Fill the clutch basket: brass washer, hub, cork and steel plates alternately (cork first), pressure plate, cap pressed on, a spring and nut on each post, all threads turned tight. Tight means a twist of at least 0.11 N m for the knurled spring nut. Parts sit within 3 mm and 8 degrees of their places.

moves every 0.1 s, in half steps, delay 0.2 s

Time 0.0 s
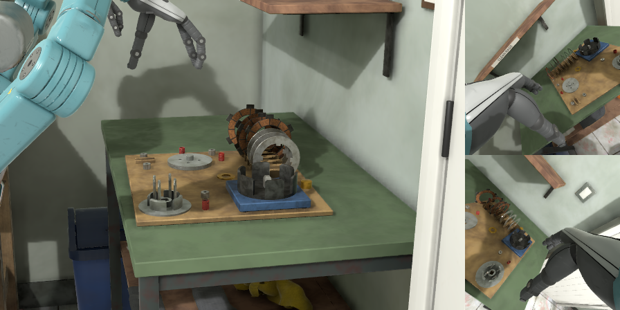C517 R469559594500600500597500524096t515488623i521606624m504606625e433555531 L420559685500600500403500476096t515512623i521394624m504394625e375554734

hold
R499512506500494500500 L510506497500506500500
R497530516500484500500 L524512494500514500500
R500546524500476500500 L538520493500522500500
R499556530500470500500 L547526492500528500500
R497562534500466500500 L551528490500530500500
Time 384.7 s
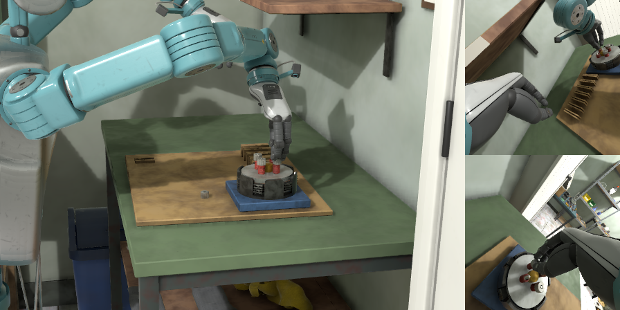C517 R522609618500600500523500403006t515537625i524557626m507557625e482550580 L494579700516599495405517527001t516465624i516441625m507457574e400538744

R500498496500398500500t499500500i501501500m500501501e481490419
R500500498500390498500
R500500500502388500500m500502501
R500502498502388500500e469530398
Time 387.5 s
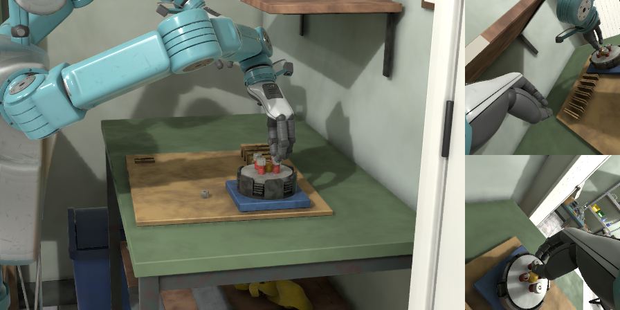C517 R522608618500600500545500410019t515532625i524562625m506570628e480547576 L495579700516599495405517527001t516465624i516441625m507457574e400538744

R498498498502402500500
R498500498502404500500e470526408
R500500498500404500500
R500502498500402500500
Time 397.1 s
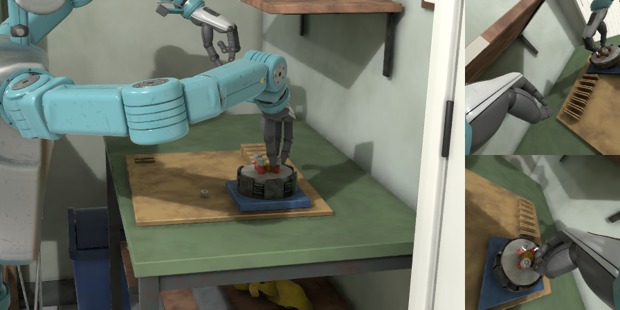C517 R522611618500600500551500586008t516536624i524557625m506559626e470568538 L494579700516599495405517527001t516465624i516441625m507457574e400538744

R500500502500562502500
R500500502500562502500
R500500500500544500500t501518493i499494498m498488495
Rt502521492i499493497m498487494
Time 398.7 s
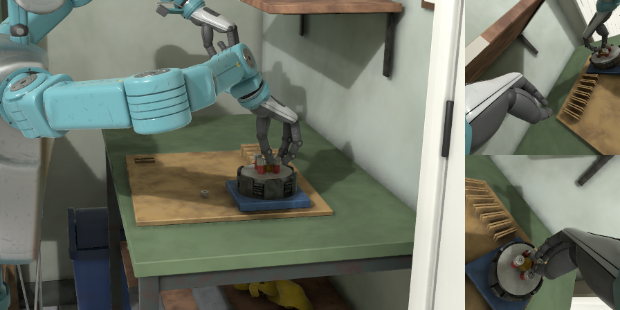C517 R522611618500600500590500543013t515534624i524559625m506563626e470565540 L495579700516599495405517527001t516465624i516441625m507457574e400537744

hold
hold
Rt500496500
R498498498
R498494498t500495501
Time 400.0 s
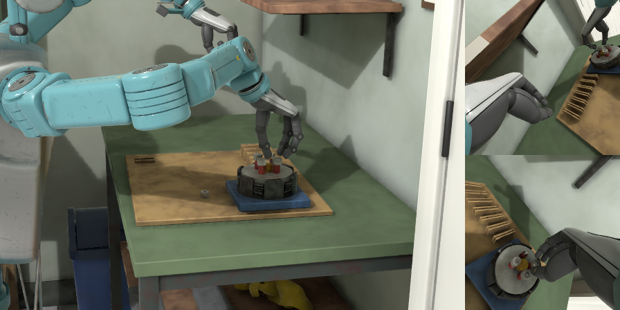C517 R522608618500600500590500543018t515529624i524560625m506564626e470563540 L494579700516599495405517527001t516465624i516441625m507457574e400537743

R500496500t500505500
R500496500500472500500t500505500
R500498500500432502500t500504499i499497499
R502500498500410502500t499500500i500499500
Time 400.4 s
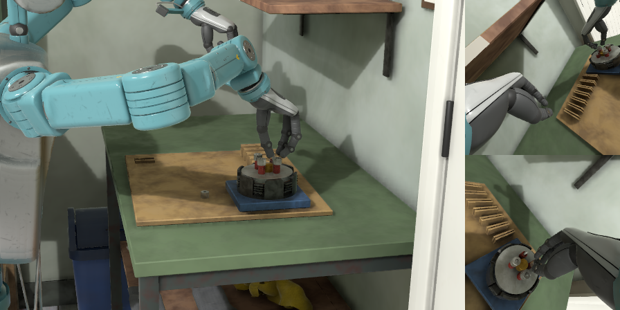C517 R522607618500600500589500545009t515534624i524558626m506557625e470563540 L494579700516599495405517527001t516465624i516441625m507457574e400537743

R502500498502408500500t500503499i499498499m500499499
R502506500502432498500t501507498i499496499m500497499
R500516500502468498500t500501500i500501500m501500500
R500516500500514500500t500498501e496496494
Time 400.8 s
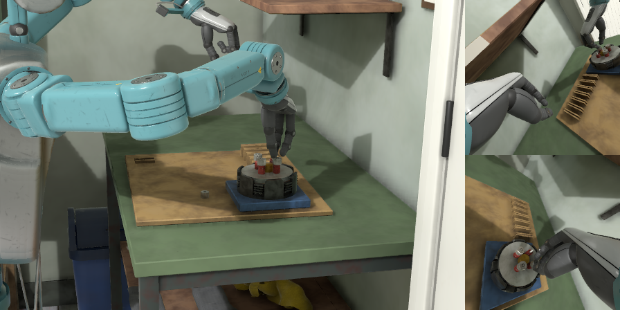C517 R522607617500600500547500588004t515537624i524556625m506556625e469567538 L495579700516599495405517527001t516465624i516441625m507457574e400537743

R498512498498560502500
R496510498498586502500m500503502
R496512498498596502500t500497501m500503502
R498512500498600500500m500502503e514478527
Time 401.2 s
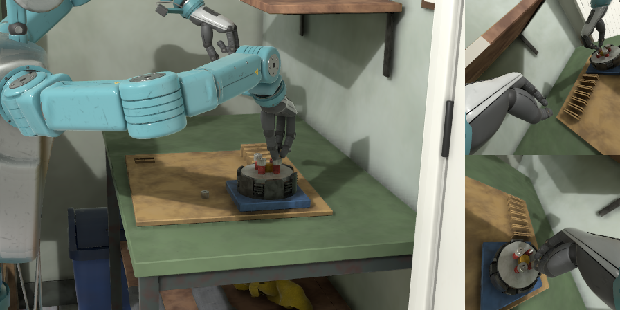C517 R522608618500600500557500582002t515539624i524557625m507555624e469566538 L494579700517599495405517527001t516465624i516441625m507457574e400537743

R498512498498606500500m500502503e526468546
R498512498500610502500e534462565
R498514498500614502500t500501500e539462587
R498514498498614502500e540470599
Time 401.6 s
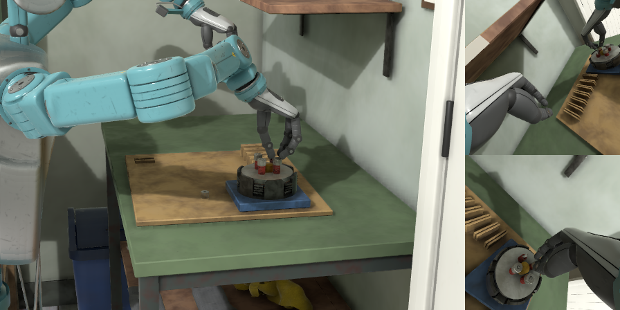C517 R522608618500600500599500513006t515536625i524557625m507557625e472561543 L494579700516599495405517527001t516465624i516441625m507457574e400538744

R498514498498614502500e537482601
R498516498498614502500e527480602
R494516499498614502500e516476601
R494516499498610502500m499499501e510482594
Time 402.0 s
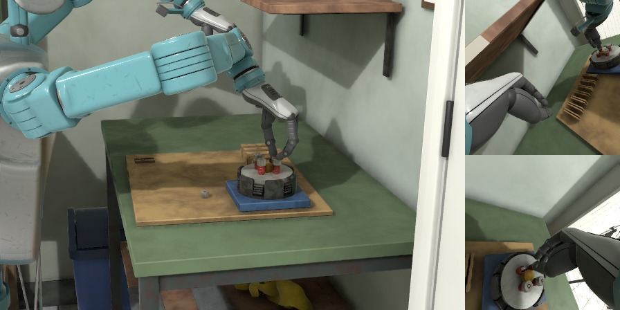C517 R523608618500600501577501436006t515537625i524557625m507559626e479554562 L494579700516599495405517527001t516465624i516441625m507457574e400537744

R494514499498572500500e505492560
R498506498498530498500m499497500e502500522
Rt501500500m499496499
Ri500499500m500496499
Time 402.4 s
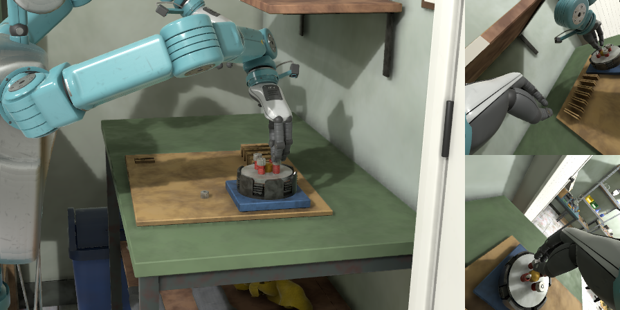C517 R522609618500600500525500403007t514537625i524557625m506560627e482550580 L494579700516599495405517527001t516465624i516441625m507457574e400537743

Rt501498500i500501500m500497498
R500500500t501494500i500506501m500502498
R500494500500496500500t501493499i500507500
R500492500500464498500i499507500m500503498
R500494498500426498500t500498500i499503500
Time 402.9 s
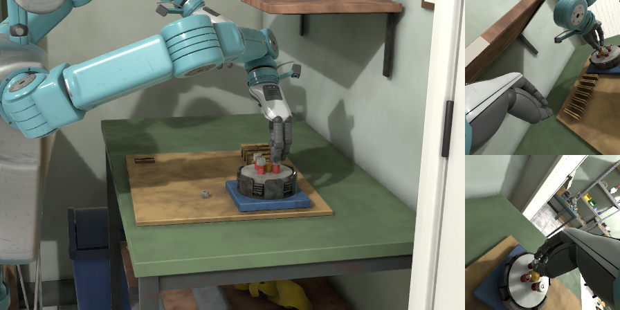C517 R522609618500600500523500403010t515534625i524558625m506560626e482550581 L494579700516599495405517527001t516465624i516441625m507457574e400537743

R500498498500406500500t500501500i499500500m501501500e484494425
R500500498500402500500i500499500
R500500500500402500500t500501500i501498500e477510412
R498500498500402500500
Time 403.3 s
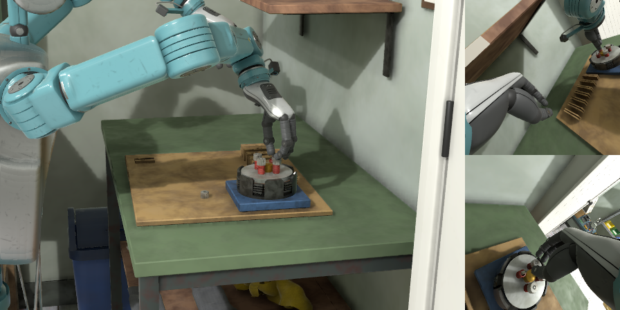C517 R522608618500600500564500423019t515530624i523564625m506562625e480549570 L494579700516599495405517527001t516465624i516441625m507457574e400537744

R498500498500402500500
R500500498502402500500e467534418
R502500498502402502500
R500500498500404502500
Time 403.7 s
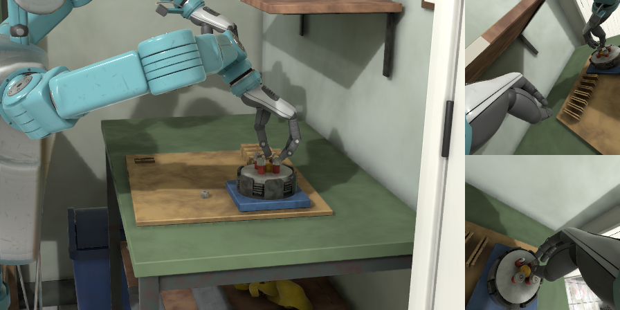C517 R522608618500600500599500486017t515531624i524562625m507562625e474553552 L494579700517599495405517527001t516465624i516441625m507457574e400538744

R502500498500404500500
R502500498500406500500
R502502498500408500500
R502502500500410500500
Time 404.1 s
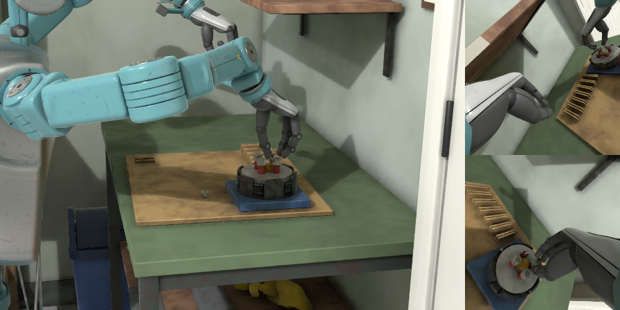C517 R522608618499600500584501555017t515531624i524562625m507562625e468561539 L494579700516599495405517527001t516465624i516441625m507457574e400538744

R502500500500408500500
R500500500500404500500
R500506502502426500500
R500512502502464500500
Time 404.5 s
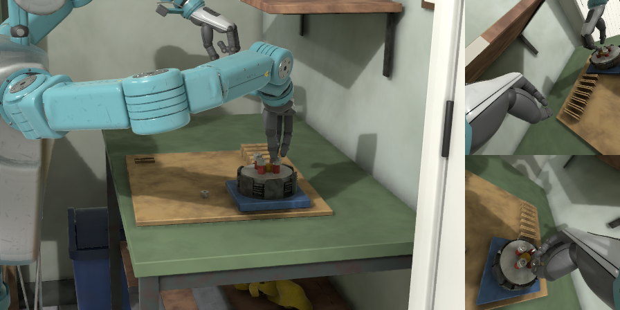C517 R522608617499600499531501595017t515531624i524562625m507562625e471565540 L494579700516599495405517527001t516465624i516441625m507457574e400538744

R498514500
R498514500
R500512500
hold
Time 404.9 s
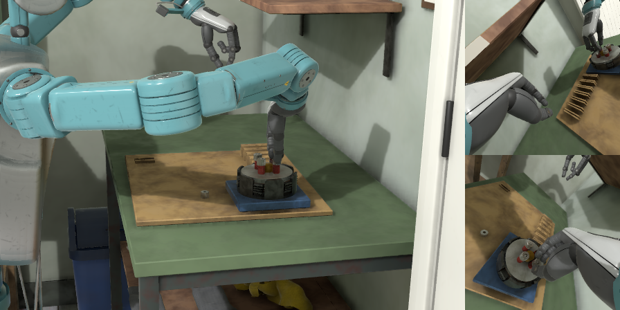C517 R522610617500600500497500600017t515531624i524562625m507562625e474567545 L494579700516599495405517527001t516465624i516441625m507457574e400538744

hold
Rt500499500i500499500
Rt500504500i500495500m500495500
Ri500495500
Ri500494500m500495500
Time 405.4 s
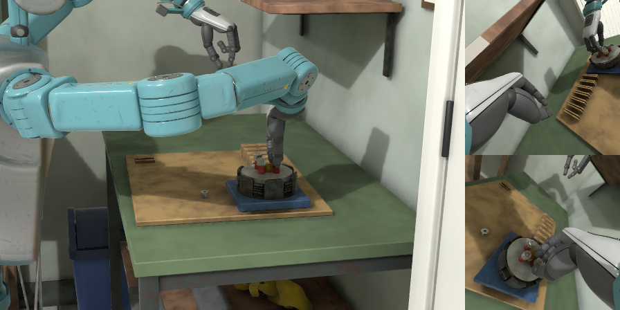C517 R522611617500600500498500600017t515531624i524562626m507562625e475568545 L494579700516599495405517527001t516465624i516441625m507457574e400538744

Rt500499500i499494500m499501500
Rt500505498i499497498m499496498
Rt501514495i498494497m499493496
Rt501516495i498494497m500492497
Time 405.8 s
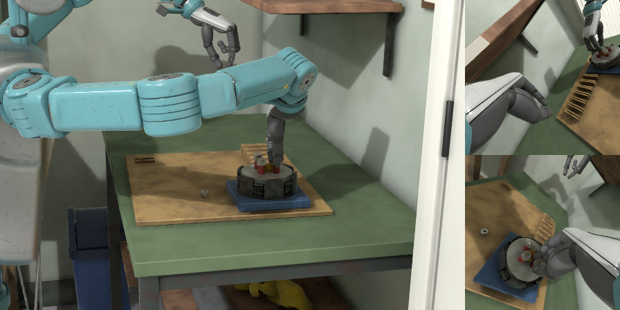C517 R522611618500600500498500600012t515532624i524557626m506560626e475567545 L494579700516599495405517527001t516465624i516441625m507457574e400538744

hold
Ri499493497
Rm499492497
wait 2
R500498500500526500500
R500500500500552500500
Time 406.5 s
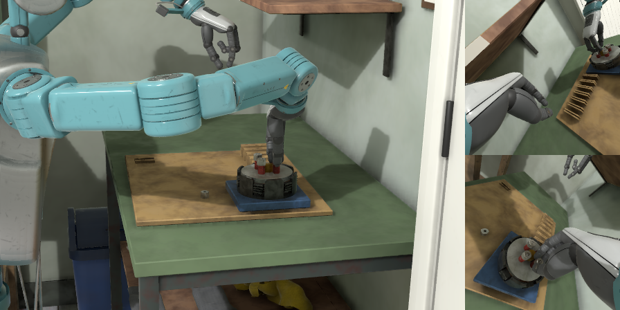C517 R522611617500600500498500600008t516535624i524557625m506559625e474568545 L494579700516599495405517527001t516465624i516441625m507457574e400538744

R498498500500560498500
R498498500500560500500t502515495i498493497m500492496e480490474
R498500500500562500500
R498498502500562500500t505516495i498493498m500491496
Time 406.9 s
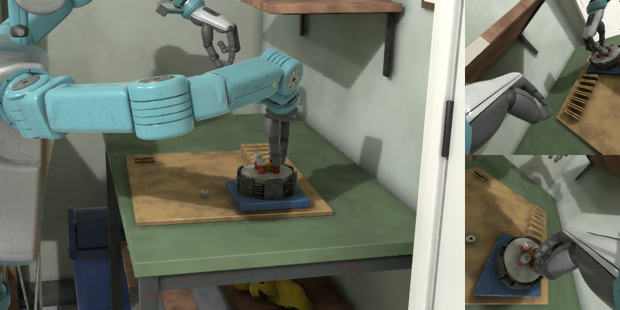C517 R522611617500600500527500596007t514535623i525556625m506558625e471567540 L494579700516599495405517527001t516465624i516441625m507457574e400538744

R500498502500562500500m500489495
R500498502500562500500t508517494i498494498
R500500500502564500500t509519493i498493497m499487494e503480512
R500500500502560500500t510519493
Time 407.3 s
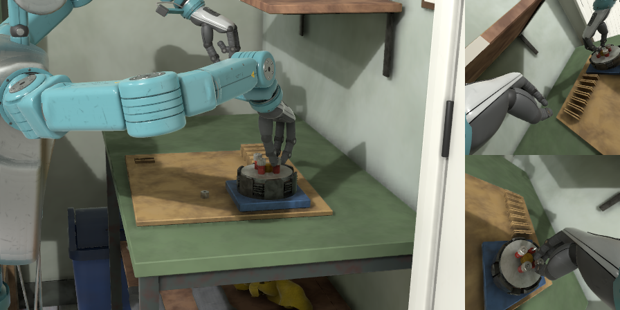C517 R522611618500600499567500575006t510536623i524554624m507560626e468565538 L495579700516599495405517527001t516465624i516441625m507457574e400538744

R500498500500538500500t511519493
hold
hold
Rt512519493m498486493
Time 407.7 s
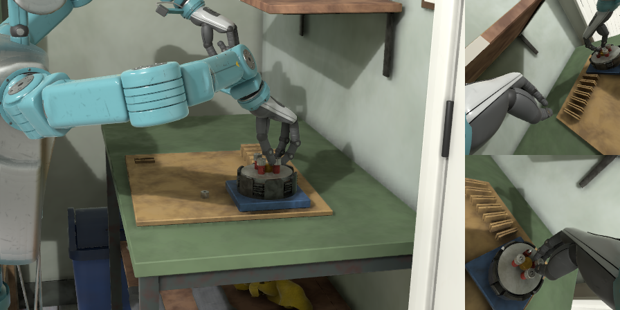C517 R522611618500600500590500544006t510536623i524554624m507560626e469562540 L494579700516599495405517527001t516465624i516441625m507457574e400538744

Rt510514495i498495498m499489495
Rt503505499i499498500m500496499
Rt500499500i500501500m501500500
Rt500499500i500501500m500501500
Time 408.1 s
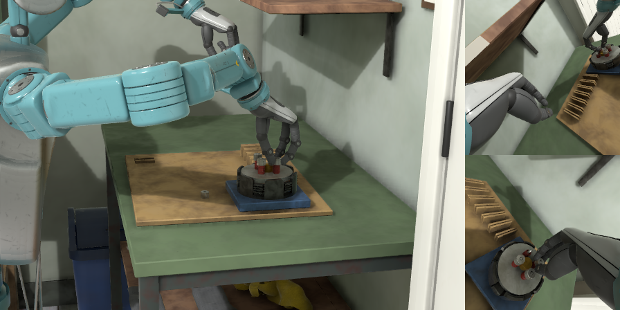C517 R522611618500600500590500543006t510536623i524554624m507560626e470562540 L495579700516599495405517527001t516465624i516441625m507457574e400538744

Rt501498500i500502500m500502500
Rt501498500i500502500
Rt501498500i500502500m500502500
Ri500502499m500501499
hold
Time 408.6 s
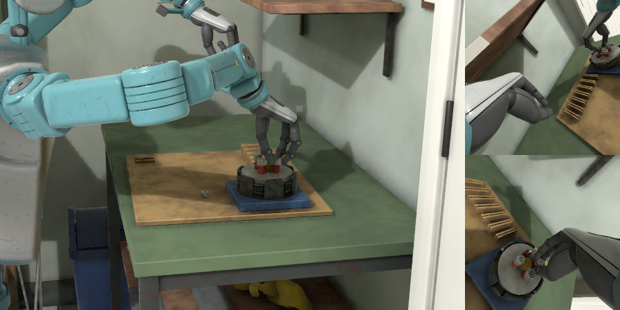C517 R522611618500600500590500543012t509533623i524556625m507563626e470562540 L494579700516599495405517527001t516465624i516441625m507457574e400538744

hold
R500498500
R502488498
R502478498500494500500t500501500
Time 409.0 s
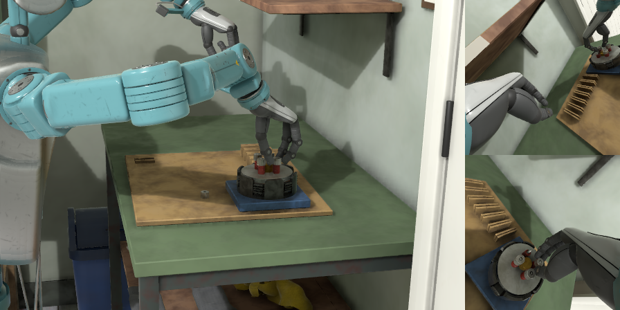C517 R522611618500600500590500543014t510532623i525559624m507564625e470562540 L495579700516599495405517527001t516465624i516441625m507457574e400538744

R500484498500462502500
R500494498500426502500t501500500i500502500
R502500498500410500500t503499501i500503501m499499500
R502500500502406498500t504499501
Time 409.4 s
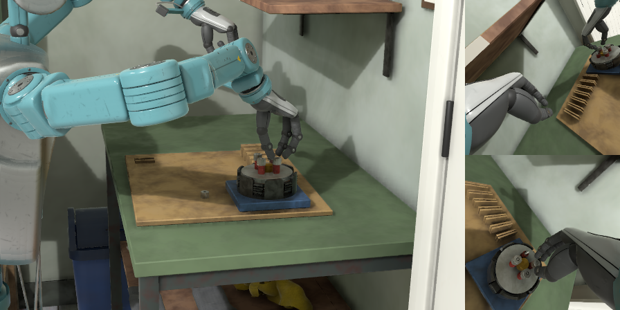C517 R522608618500600500585501553014t510533623i525559624m507564625e469562539 L494579700516599495405517527001t516465624i516441625m507457574e400538744

R502500500502404500500i499502501
R502500500500400500500
R500504502500422498500t502499500
R498512502502464500500
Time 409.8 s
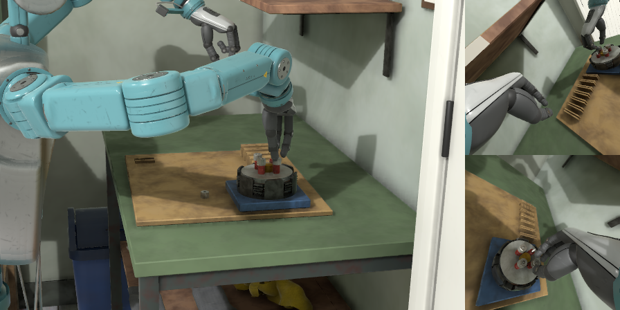C517 R522608617500600500540500591016t513532624i525561625m507563625e471566540 L494579700516599495405517527001t516465624i516441625m507457574e400538744

R498514500500492500500
R500514500
R500510500
hold
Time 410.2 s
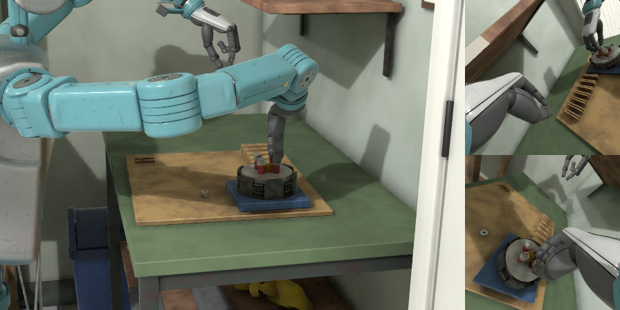C517 R522610618499600500498500600017t515531624i524562625m506563625e475568545 L494579700516599495405517527001t516465624i516441625m507457574e400538744

hold
Rm500499500
Rt500504500i500496500m500495500
Rm500495500
Rt500504500i500496500m500495500
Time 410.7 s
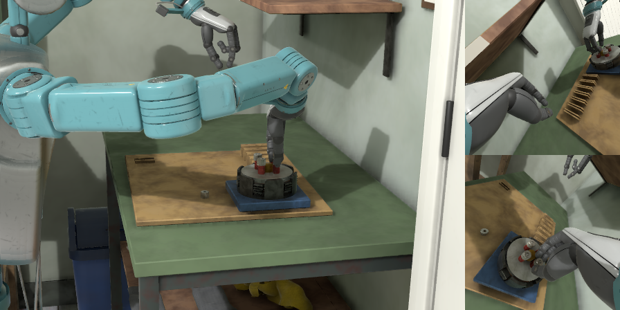C517 R522611617500600500498500600017t515531624i524562625m506563625e475568545 L494579700516599495405517527001t516465624i516441625m507457574e400538744

Rt500499500i500495500m500499499
Rt500505498i500498499m500497498
Rt501514496i499495498m499493497
Rt502520493i498493497m499490496
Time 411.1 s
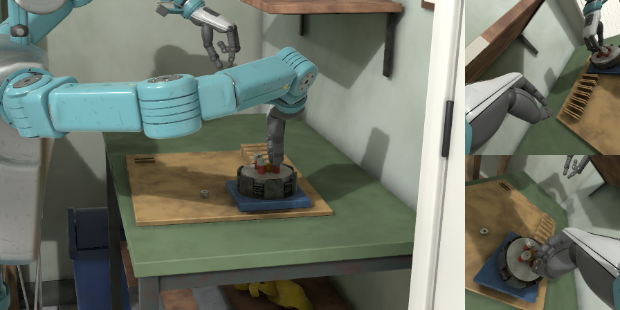C517 R522611618500600500498500600011t515533625i524558626m507559626e475568545 L494579700516599495405517527001t516465624i516441625m507457574e400538744

Rt502515495i499495498m499492497
Ri499494498
hold
R500500500500516500500
R500500500500542500500
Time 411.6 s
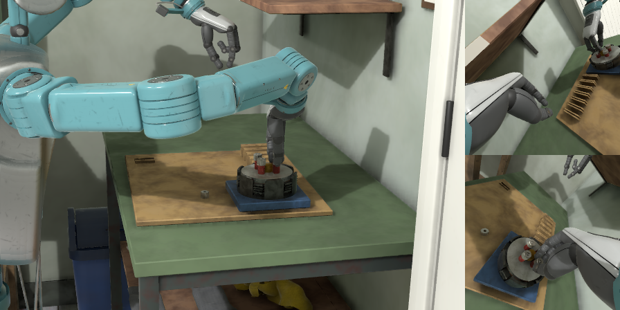C517 R522611617500600500498500600008t515535624i524557625m506558625e474568545 L495579700516599495405517527001t516465624i516441625m507457574e400538744

R498500500500558500500
R498500502500562500500
R500500502500564500500t504515495i498494498m500490496
R500500502500564500500t506517494i498494498m500488495
